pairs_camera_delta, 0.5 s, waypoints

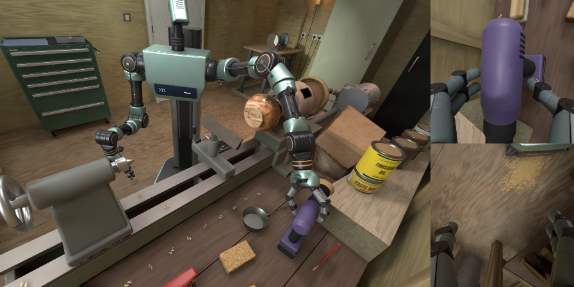R -508 162 1010, -8 80 59, 99 13 -4, 126, tips 0 -75 146, 12 74 147, -12 74 147. L 301 228 622, 12 99 -1, -66 8 75, 67, tips 0 45 146, 12 -39 147, -12 -39 147. Camera 1413, 8 -80 -59

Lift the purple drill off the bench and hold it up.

R: position x=+0 y=+0 z=+0 rotation rx=-0.1 ry=+0.0 rz=+0.0 | L: position x=+0 y=+0 z=+0 grip=-17 thumb thumb_x=+0 thumb_y=-9 thumb_z=+0 index index_x=+0 index_y=+9 index_z=+0 middle middle_x=+0 middle_y=+9 middle_z=+0
